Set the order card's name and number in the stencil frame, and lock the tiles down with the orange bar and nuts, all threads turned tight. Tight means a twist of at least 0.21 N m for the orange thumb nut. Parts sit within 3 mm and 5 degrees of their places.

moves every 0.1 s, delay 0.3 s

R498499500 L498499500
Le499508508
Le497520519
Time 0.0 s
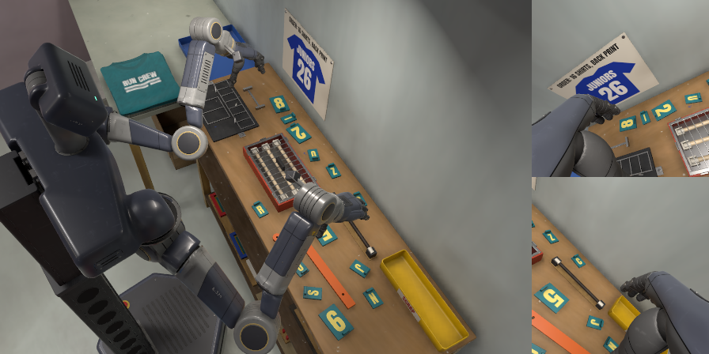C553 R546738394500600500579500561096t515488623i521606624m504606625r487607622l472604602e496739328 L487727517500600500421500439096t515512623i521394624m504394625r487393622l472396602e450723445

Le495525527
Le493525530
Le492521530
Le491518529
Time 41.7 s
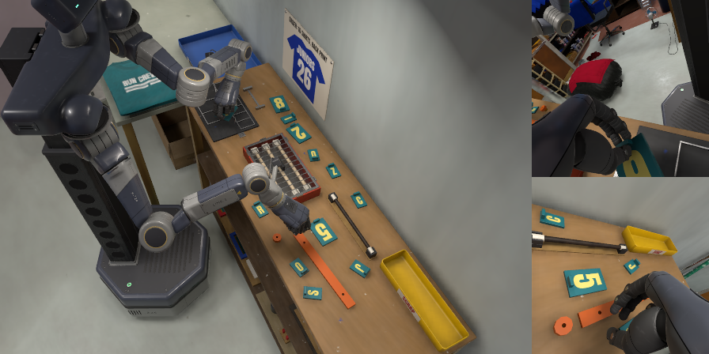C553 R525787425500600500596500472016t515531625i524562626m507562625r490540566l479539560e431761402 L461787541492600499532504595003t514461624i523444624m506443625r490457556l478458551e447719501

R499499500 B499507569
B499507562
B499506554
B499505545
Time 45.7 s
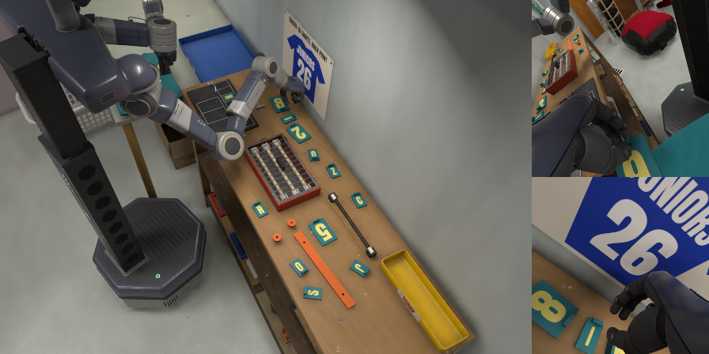C553 R526787555500600500590500543016t515531625i524562626m507562625r490540566l479539560e470761476 L400787599495600493461504592003t515461624i524444625m506443625r490457556l478458551e417719560

B500500504
hold
hold
hold
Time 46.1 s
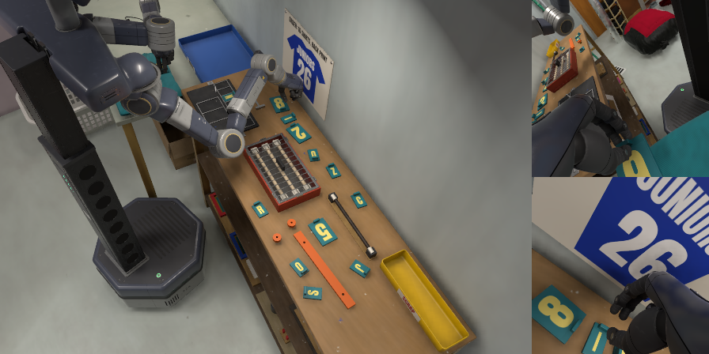C553 R524787559500600500589500545016t515531625i524562626m507562625r490540566l479539560e470761478 L398787600495600493459504591003t515461624i524444625m506443625r490457556l478458551e415719561

hold
hold
hold
hold
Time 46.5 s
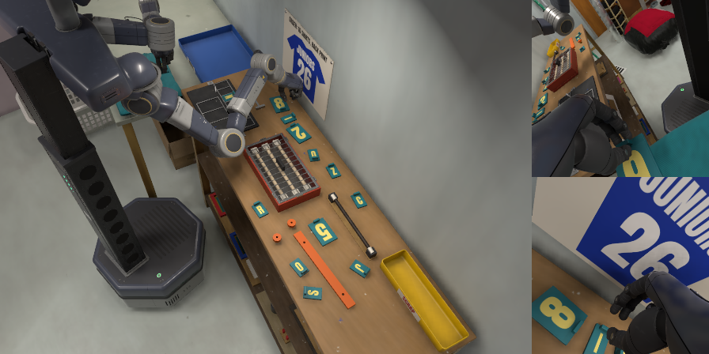C553 R524787559500600500589500545016t515531625i524562626m507562625r490540566l479539560e470761479 L398787600495600493458504591003t515461624i524444625m506443625r490457556l478458551e415719561

hold
Lt502488496i498506497
hold
hold
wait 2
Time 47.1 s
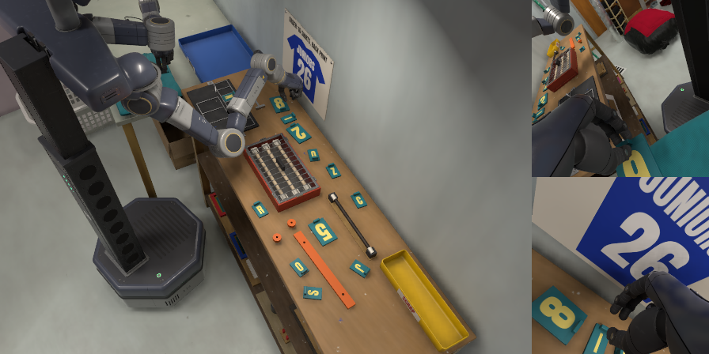C553 R524787559500600500589500545016t515531625i524562626m507562625r490540566l479539560e470761479 L398787600495600493458504591003t515461624i523444625m506443625r490457556l478458551e415719561

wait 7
L511498495500495500500e502483497
L524497490500490500500e503465494
L535496485500487500500e501455491
L543495481500484500500e499460485
